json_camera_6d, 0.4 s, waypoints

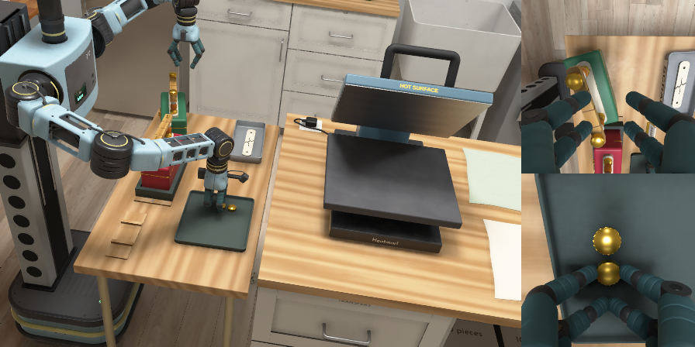R -134 90 1605, -8 79 61, -11 60 -79, 18, tips 18 -17 130, 19 17 131, -19 6 126, -19 -6 126. L -245 -371 1787, -8 78 62, 99 15 -5, 35, tips 18 26 131, 19 -25 131, -19 -25 131, -19 25 131. Base. Camera 1090, 9 -78 -61
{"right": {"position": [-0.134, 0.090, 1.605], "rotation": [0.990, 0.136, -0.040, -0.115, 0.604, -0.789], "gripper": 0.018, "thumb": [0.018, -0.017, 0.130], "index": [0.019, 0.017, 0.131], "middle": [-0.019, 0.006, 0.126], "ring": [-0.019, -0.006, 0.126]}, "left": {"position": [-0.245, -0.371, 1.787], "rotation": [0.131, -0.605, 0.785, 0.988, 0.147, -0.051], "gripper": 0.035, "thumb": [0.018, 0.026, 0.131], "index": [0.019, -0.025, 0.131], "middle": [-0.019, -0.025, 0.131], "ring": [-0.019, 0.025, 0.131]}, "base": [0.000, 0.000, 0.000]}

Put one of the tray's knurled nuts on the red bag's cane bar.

{"right": {"position": [-0.131, 0.062, 1.583], "rotation": [0.990, 0.136, -0.040, -0.115, 0.604, -0.789], "gripper": 0.003, "thumb": [0.018, -0.001, 0.124], "index": [0.019, -0.006, 0.120], "middle": [-0.019, -0.004, 0.121], "ring": [-0.019, 0.005, 0.121]}, "left": {"position": [-0.245, -0.371, 1.787], "rotation": [0.131, -0.605, 0.786, 0.988, 0.147, -0.051], "gripper": 0.035, "thumb": [0.018, 0.025, 0.131], "index": [0.019, -0.025, 0.131], "middle": [-0.019, -0.025, 0.131], "ring": [-0.019, 0.025, 0.131]}, "base": [0.000, 0.000, 0.000]}
